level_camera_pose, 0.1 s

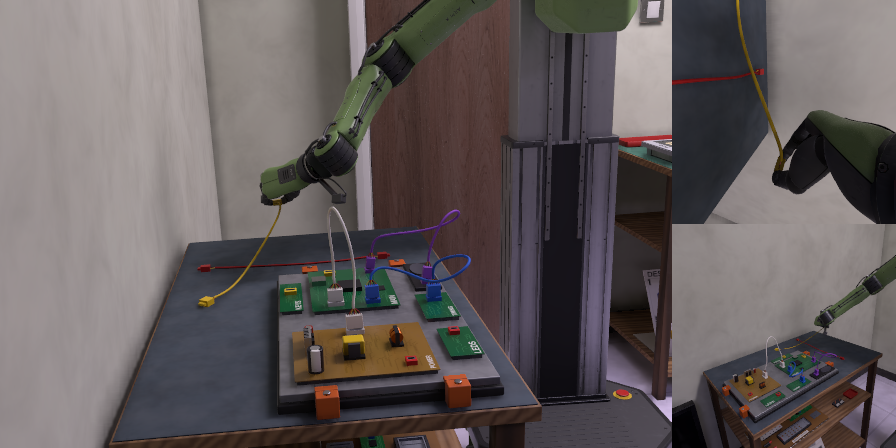R -152 377 1556, -20 54 82, -97 0 -24, 6, tips 15 31 124, 16 59 125, 7 45 62, -10 43 55. Base. Camera 1271, -1 27 96, 100 5 0
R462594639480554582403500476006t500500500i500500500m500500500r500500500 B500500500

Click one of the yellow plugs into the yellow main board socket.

R462594639481555581402498478000t502520493i503481492
